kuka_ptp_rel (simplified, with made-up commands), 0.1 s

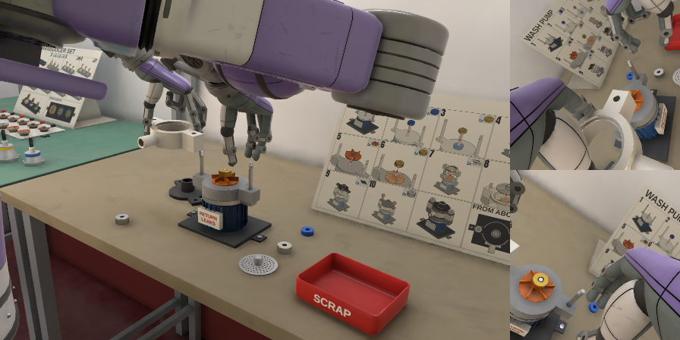R joints 85 40 -85 126 39 -91 88, 426 -75 180, -1 1 -100, 100 -7 -1, 36, tips 15 21 124, 24 72 125, 7 72 125, -10 40 66. L joints 107 55 -107 117 71 -42 25, 443 114 191, 0 0 -100, -70 71 0, 83, tips 15 1 125, 23 -99 127, 6 -95 125, -10 -43 55. Torso joints 520. Base. Camera -167 -525 416, 77 55 -33, 59 -81 3

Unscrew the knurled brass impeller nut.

R: PTP_REL {A1 -0.31, A2 -6.60, A3 0.16, A4 -6.67, A5 -0.07, A6 -5.51, A7 6.95}
L: PTP_REL {A1 -0.71, A2 3.07, A3 -0.93, A4 -0.41, A5 2.32, A6 1.90, A7 -6.10}
L: GRIP(68.0)
L: SET_thumb({thumb_x -1.0, thumb_y -0.5, thumb_z 0.6})
